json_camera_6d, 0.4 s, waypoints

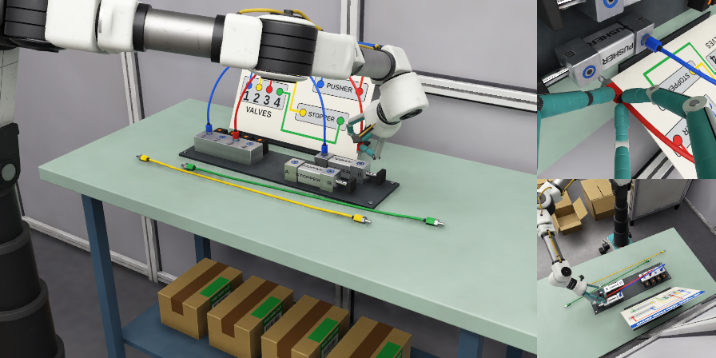R 220 -97 1627, -16 21 96, -17 -97 19, 11, tips 0 -21 198, 7 -3 199, -8 -2 199. Base. Camera 759, -3 -90 -44
{"arm": {"position": [0.220, -0.097, 1.627], "rotation": [-0.972, 0.130, -0.195, -0.167, -0.968, 0.187], "gripper": 0.011, "thumb": [0.000, -0.021, 0.198], "index": [0.007, -0.003, 0.199], "middle": [-0.008, -0.002, 0.199]}, "base": [0.000, 0.000, 0.000]}

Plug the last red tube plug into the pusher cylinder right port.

{"arm": {"position": [0.219, -0.096, 1.629], "rotation": [-0.972, 0.131, -0.194, -0.167, -0.969, 0.184], "gripper": 0.013, "thumb": [0.000, -0.020, 0.198], "index": [-0.009, -0.008, 0.193], "middle": [0.006, -0.002, 0.195]}, "base": [0.000, 0.000, 0.000]}
